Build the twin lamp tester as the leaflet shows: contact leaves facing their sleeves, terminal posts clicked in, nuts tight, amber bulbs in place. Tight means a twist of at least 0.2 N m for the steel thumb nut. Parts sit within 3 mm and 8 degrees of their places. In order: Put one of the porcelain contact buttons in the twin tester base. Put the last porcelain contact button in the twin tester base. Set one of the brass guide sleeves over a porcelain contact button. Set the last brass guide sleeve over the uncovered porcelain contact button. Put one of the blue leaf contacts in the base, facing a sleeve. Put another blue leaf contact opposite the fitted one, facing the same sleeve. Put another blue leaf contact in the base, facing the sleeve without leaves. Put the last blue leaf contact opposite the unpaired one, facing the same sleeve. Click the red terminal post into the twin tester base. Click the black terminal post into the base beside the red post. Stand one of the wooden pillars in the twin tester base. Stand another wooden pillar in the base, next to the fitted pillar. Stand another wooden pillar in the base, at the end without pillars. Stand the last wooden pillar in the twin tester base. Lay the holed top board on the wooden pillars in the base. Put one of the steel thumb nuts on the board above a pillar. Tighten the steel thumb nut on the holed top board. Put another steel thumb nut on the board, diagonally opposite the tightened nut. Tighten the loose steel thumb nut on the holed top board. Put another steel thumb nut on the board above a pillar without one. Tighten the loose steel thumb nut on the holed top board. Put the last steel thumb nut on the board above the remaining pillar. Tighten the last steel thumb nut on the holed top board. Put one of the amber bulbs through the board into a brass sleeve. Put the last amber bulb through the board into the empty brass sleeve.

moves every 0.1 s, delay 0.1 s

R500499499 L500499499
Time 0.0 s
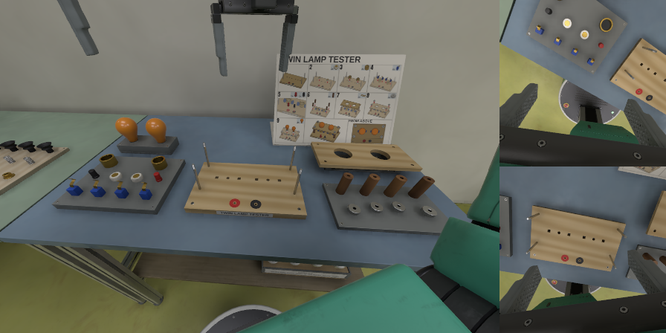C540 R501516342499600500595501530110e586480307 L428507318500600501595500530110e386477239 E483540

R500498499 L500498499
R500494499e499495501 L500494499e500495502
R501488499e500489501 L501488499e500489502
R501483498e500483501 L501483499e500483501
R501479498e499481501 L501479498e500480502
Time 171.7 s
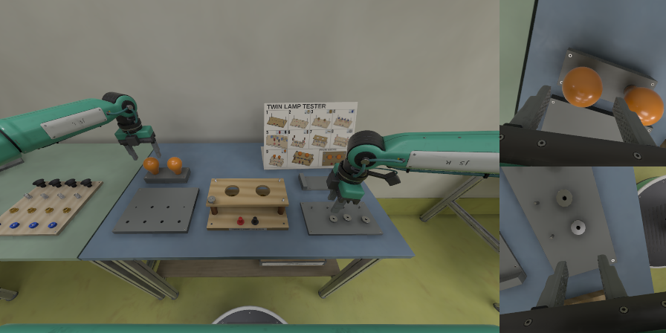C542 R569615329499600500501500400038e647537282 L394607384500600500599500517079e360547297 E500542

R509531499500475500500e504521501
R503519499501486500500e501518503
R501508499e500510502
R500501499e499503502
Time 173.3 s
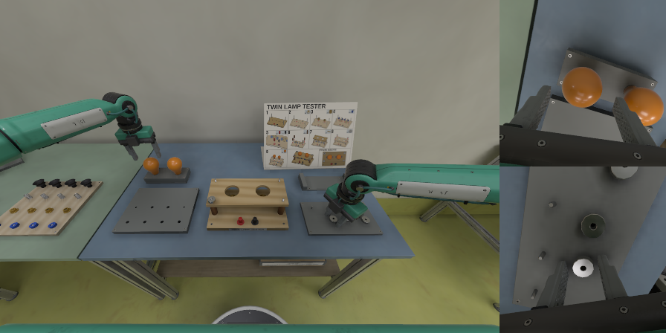C542 R572633329500600500546500411038e648547283 L394608384500600500599500517079e360547297 E500542

hold
R500499499
hold
hold
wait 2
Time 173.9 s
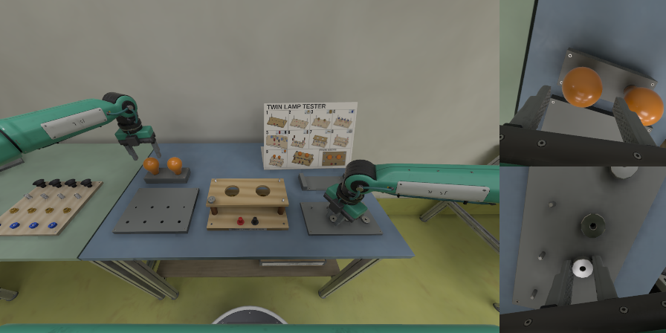C542 R572633329500600500546500411025e648547283 L394608384500600500599500517079e360547297 E500542

hold
R499499499
hold
R499499499
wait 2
R498491500500494500500
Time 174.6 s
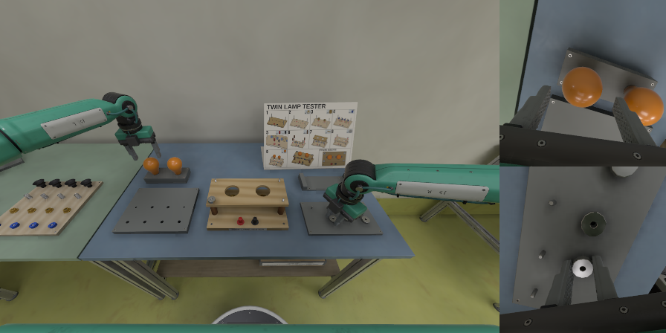C542 R572633329500600500546500411025e647547283 L394608384500600500599500517079e360547297 E500542

R494482503500485500500
R482475511500473500500
R469471520500464500500e476481531
R460470526500457500500e467479539
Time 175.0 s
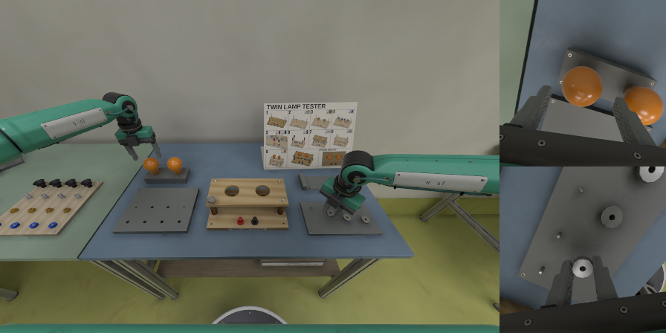C542 R567626332500600500569500427025e645544286 L394607384500600500599500517079e359547297 E500542

R457471528500455500500e464481539
R457472528500454500500e463486537
R457472527500453501500e462487534
R457473527500453501500
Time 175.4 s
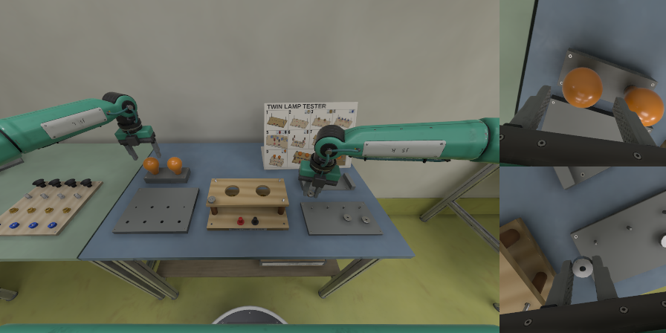C542 R549614344500600500599500484025e632536301 L394607384500600500599500517079e360547297 E500542

R457473527501454501500
R458475527501456501500
R462479525501459500500
R475491516501469500500e474499516
